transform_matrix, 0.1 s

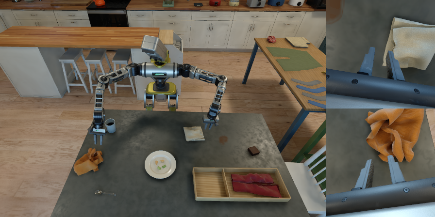R 644 -402 115, 43 -7 -90, -6 -100 5, 30. L 435 394 77, 1 -9 -100, 6 -99 9, 24. Base. Camera 1451 108 1210, -73 -4 -68, -5 100 -1
right matrix: 0.898 -0.064 0.435 0.644 -0.036 -0.997 -0.073 -0.402 0.438 0.050 -0.898 0.115; gripper: 0.030
left matrix: 0.998 0.057 0.006 0.435 0.057 -0.994 -0.089 0.394 0.001 0.089 -0.996 0.077; gripper: 0.024
base: 0.000 0.000 0.000

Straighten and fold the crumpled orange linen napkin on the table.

right matrix: 0.891 -0.105 0.442 0.652 -0.077 -0.994 -0.083 -0.415 0.448 0.040 -0.893 0.106
